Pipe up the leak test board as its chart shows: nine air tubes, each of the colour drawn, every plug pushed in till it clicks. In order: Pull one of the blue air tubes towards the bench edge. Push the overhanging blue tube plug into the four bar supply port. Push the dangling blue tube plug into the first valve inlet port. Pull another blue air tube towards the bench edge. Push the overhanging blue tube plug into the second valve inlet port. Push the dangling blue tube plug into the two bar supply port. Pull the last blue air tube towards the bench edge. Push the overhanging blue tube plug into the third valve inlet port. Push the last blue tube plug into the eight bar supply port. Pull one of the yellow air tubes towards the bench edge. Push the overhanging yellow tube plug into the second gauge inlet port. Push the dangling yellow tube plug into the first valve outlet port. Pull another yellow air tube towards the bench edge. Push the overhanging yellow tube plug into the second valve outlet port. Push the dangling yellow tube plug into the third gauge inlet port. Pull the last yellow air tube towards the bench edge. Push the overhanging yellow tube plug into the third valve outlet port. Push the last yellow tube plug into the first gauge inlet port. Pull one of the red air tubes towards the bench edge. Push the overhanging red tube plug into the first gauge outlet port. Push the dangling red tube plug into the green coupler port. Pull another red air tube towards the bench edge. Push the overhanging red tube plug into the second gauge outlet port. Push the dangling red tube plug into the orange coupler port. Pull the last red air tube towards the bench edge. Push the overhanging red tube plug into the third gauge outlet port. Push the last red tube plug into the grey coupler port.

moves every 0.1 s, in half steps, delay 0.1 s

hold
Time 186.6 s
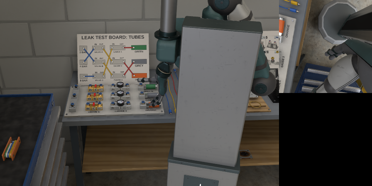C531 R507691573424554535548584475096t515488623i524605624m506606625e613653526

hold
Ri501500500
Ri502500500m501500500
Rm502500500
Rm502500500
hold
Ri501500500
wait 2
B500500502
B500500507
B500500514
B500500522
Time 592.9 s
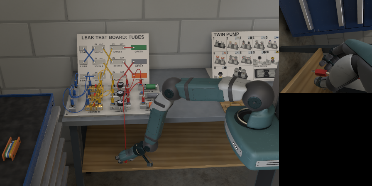C531 R482810594492582557401501484026t515527624i524567626m506568625e536680560

R500500500
Rt500504500i500494500m500495500
hold
Rt500504500i500493499m500495500
Rt500504500i500493499m500495500
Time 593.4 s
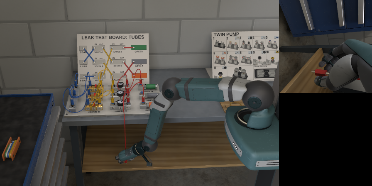C531 R481810594492582557401502484020t515529624i524563626m506564625e536680560

Rt500504500i500494500m500495500
Rt500504500m500495500
Rt500504500i500495500m500495500
Rt500499500i500494500m500499500
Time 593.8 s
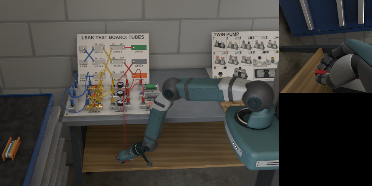C531 R481810594492582557401502484009t515533624i524557626m506559626e536680560

Rt500503499i499498499m500498499
Rt501509497i499498498m500497498
Rt501514496i499498498m500495497
Rt501510497m500496498
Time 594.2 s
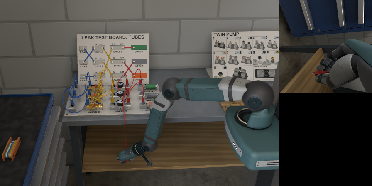C531 R481810594492582557401502484007t515534624i524554625m506557625e536680560

Ri499496499m500495498
hold
hold
R501484489500498500500
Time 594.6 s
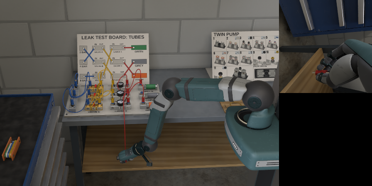C531 R481810594492582557401502484006t515535624i524554625m507558625e536680560

R501464478500496500500
R501440469500496500500
R504424468498496499500t500509497
R505410478t500511497i499495498m499494497
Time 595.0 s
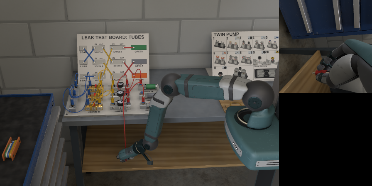C531 R482803590491582556402502482006t515535624i524554625m507557625e534672558

R505404487t501512496m499493497
R506396497499502502500
R505392503
R506388506497504501500
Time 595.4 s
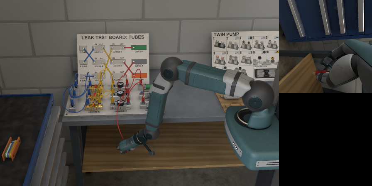C531 R483781586490582556402501481005t515536624i524554625m506557625e534647557

R506388506
R506388506497504501500
R506388506
R507388504498504499500
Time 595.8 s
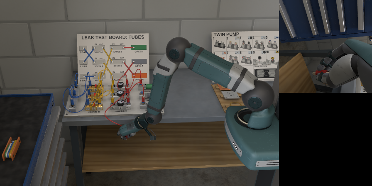C531 R484761587491583555401500483005t515536624i524554625m506557625e538631555

R507388504498504499500
R506388506497504501500
R507390508497504501500
R509392516497506501500
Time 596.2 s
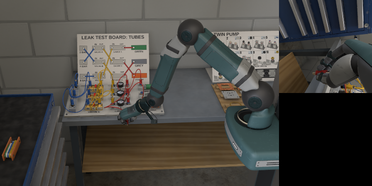C531 R485739587491584554401499485005t515536624i524554625m506557625e549611550

R512394527497508501500
R516402545497512501500
R522414564497516501500
R524434584497520501500
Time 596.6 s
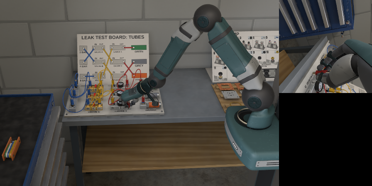C531 R487717592494585553400498491005t515536624i524554625m506557625e562597546

R526452597497522501500
R527470604497522501500
R530482608499522502500
R530492610499522502500
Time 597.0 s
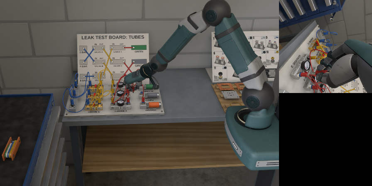C531 R493706610501586551400498505005t515536624i524554625m506557625e569594550

R530494610499522502500
R529500605499520502500t500511496
R527504595499518502500
R523516579499516502500
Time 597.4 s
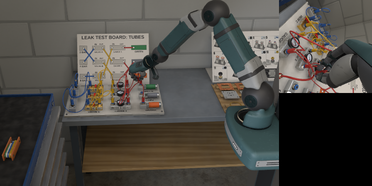C531 R498705631507587549402497520005t515536624i524554625m506557625e569598558

R517526560499512502500
R513542539
R508550523502504501500
R503556511
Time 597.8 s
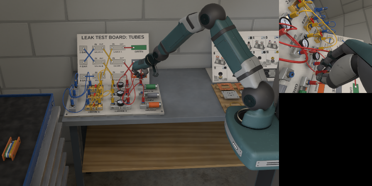C531 R502710644511587547404496529005t515536624i524554625m506557625e568604566

R503558504
R502554501
R500546500
R500528500
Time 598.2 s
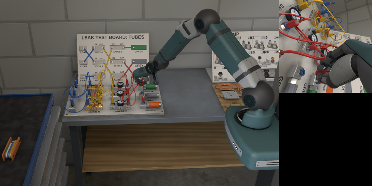C531 R503723646511587548405496530005t515536624i524554625m506557625e564612571

hold
hold
hold
R500506496496502498500
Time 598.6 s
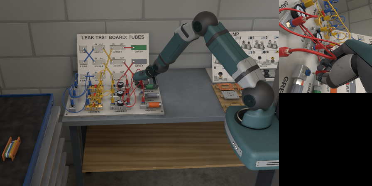C531 R503726646511587548405495530005t515536624i524554625m506557625e564613572

R499514493492502498500
R498514495
R498510499
R498506504
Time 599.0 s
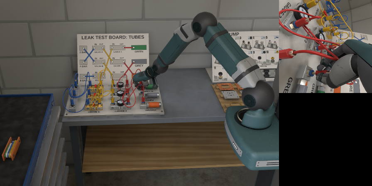C531 R503728645512589545405498531005t515536624i524554625m506557625e563614572

R497504505
R498502508
R499502506498500499500
R500504504
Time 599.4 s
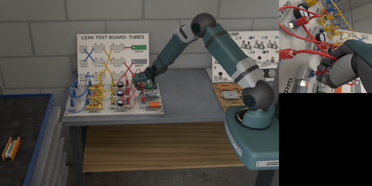C531 R502728646512589545405498531005t515536624i524553625m506557625e563615573

R499504502
R502506496
R503508495
R503508495
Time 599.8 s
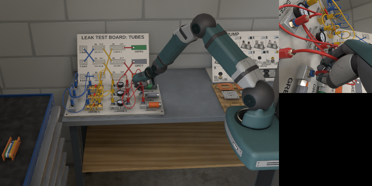C531 R502729646513589544405498531005t515536624i524553625m506557625e563615573

hold
R501506498500500500500
hold
hold
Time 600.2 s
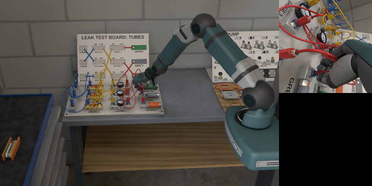C531 R502730645512589545405498531005t514536624i524553625m506557625e562615573

Rt502515495i498494497m500492496
Rt503523491i497489496m500488495
R502506501t504526489i497488495m500487493
R502508501t504526489
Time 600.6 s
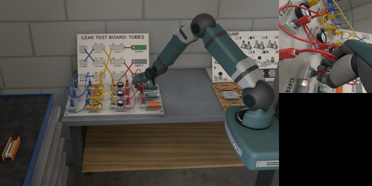C531 R502730645512589545405498531004t515536623i523553625m507557625e562615573

R502512501m498486493
R502516501t504527489i498488495
R502518501
R504520502
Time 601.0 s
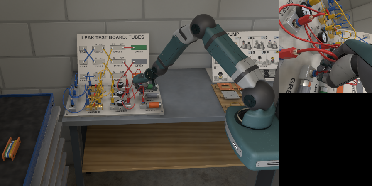C531 R502731645512589545405498531001t514537623i524550624m505558625e562616573

R504522502
R504526502
R504528502
hold
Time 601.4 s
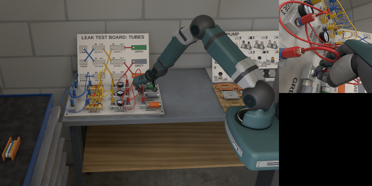C531 R503732645512588545405497531000t514539623i525550624m504558626e562617574

hold
R498502504500500500500
hold
hold
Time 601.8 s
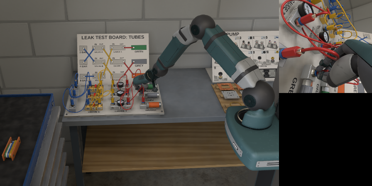C531 R503732645512588545405497531000t515539623i525549624m504558626e562617574

R499504502
R499502502m501484492
hold
hold
hold
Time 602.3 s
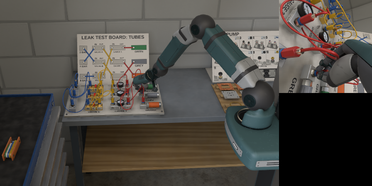C531 R503732646512588545405497531001t515539623i525550624m506559626e562617574

R500502500
Rt503523490i496492496m498485493
Rt501511496i498499499m499492496
Rt500497500i499509501m500501499
R499502502t500492501i501512501m501504499
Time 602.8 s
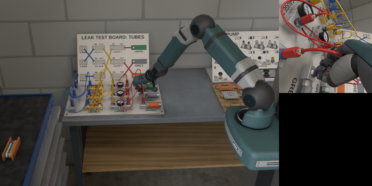C531 R503732645512588545405497531002t515538623i524551624m506559626e562617573

Rt500492501i501513501m501504499
Rt500493501i500510501
Rt500497500i499503500
Rt501500500i499499500
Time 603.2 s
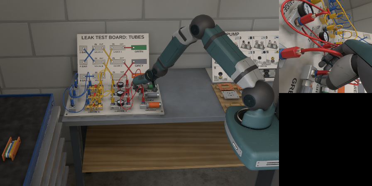C531 R502732646512588545405497531019t515530624i524564625m507563625e562617574

Rt500501500i500498500
Rm500499500
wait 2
R500494496498500499500t500489500i500511500m500512500
R501486489
R499470486500498500500
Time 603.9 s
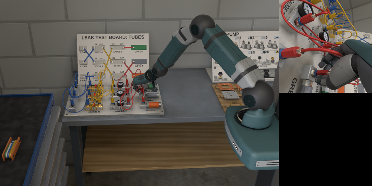C531 R503732645512589545405497531021t515529624i524565625m507565625e562617573

R495456484i500504500
R494444483502496501500
R495436479
R499420472500496500500m499500500
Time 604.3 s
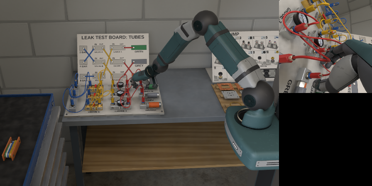C531 R502724642511588545404497529039t515520624i524574625m507574625e564611569

R504408463
R518406451500496500500
R534416439
R548426430498498499500
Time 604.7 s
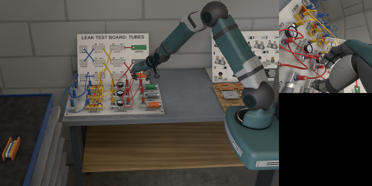C531 R503706635509588546404496527040t515520624i524574625m506574625e571598560

R551432428498498499500m501500500
R554436427
R553440429498498499500
R544452442498498499500
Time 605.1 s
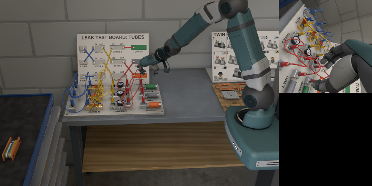C531 R514690618508588546403496525040t515519624i524574625m507574625e587584541

R531466460499498497500
R516484479
R506494494
R500500500500500500500
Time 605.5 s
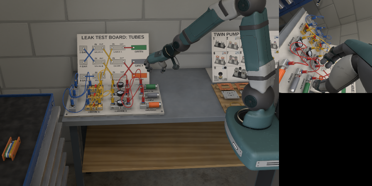C531 R520684611508588546403497524040t515519624i524574625m507574625e593581536

hold
hold
hold
hold
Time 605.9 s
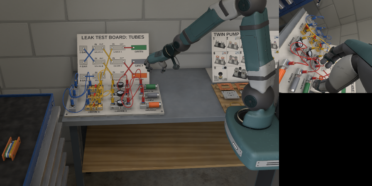C531 R520684611508588546403497523040t515519624i524574625m507574625e593581535

hold
hold
hold
hold
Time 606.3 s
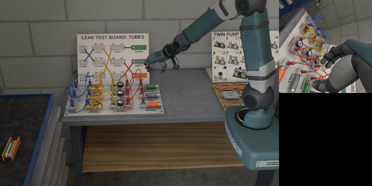C531 R520684611508588546403497524040t515519624i524574625m507574625e593581535

done
